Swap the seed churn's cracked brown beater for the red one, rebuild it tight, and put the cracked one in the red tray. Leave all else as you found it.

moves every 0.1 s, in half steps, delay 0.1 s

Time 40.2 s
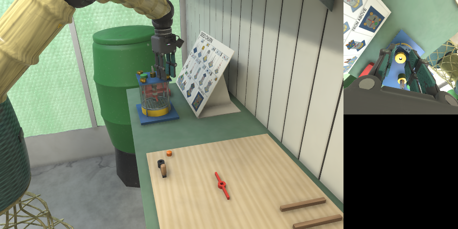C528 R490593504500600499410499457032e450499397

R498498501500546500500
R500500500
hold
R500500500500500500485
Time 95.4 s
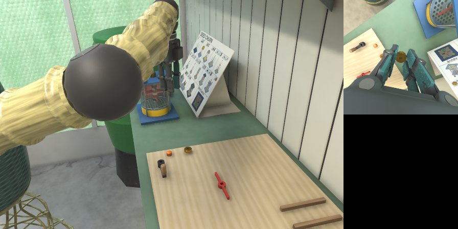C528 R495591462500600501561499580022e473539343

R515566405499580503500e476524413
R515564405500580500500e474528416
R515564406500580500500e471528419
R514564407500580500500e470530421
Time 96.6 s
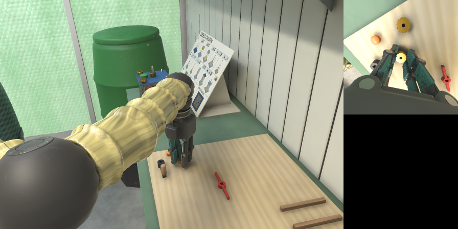C528 R501633420500600500585500447022e462555308

hold
hold
R500500500
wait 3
R501500502500500500513
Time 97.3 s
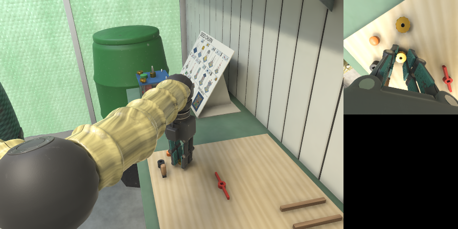C528 R501633420500600500584500446022e462555308

hold
hold
hold
R498492501
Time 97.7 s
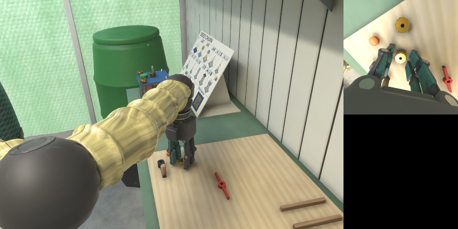C528 R501633420500600500584500446035e462555308

R498476501500504500500
R498454507500508500500
R493424517500514500500e497470509
R487410536500518500500e501460523
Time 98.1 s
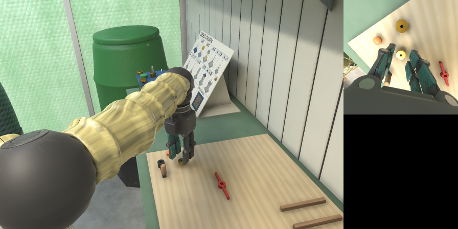C528 R500624422500600500581500441035e461551309

R476414561500520500500e511454545
R468426580500520500500
R467432591500520500500
R465432592500520500500e516446579
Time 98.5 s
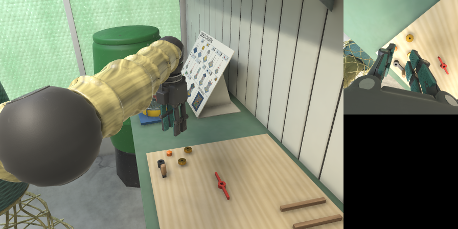C528 R495609435501600500572500431035e463543317

R465434592500522500500e514450580
R465436592501522502500e510450581
R465434592501520502500e506448582
R463434592500520500500e502450583
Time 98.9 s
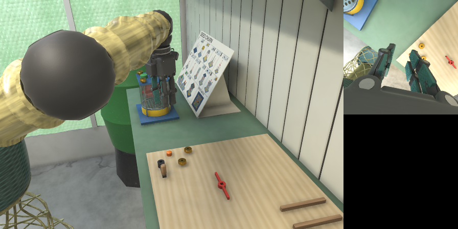C528 R487593457500600500559500419035e466528338

R464438594500520500500e499452585
R464448596500520500500e496454590
R462458601500520500500e493458595
R459472604502520499500e493466599
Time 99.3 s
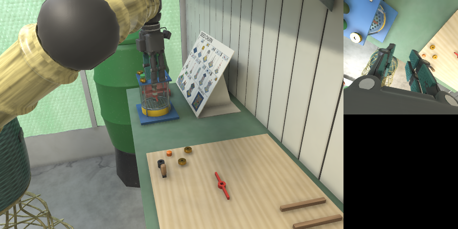C528 R480581478500600499545499411035e465518359

R458486609502520499500e493472601
R459494606502522499500e492476602
R461498604502520499500e488482599
R464504590502518499500e489490588
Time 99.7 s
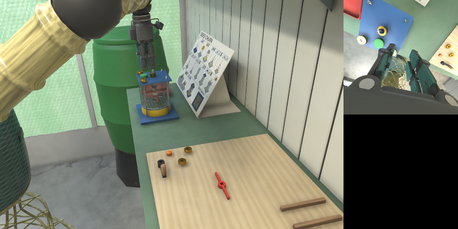C528 R472579498500600499533499405035e464514375

R475514565500514500500
R487522538502508499500
R495522516502504499500
R497514503502504499500
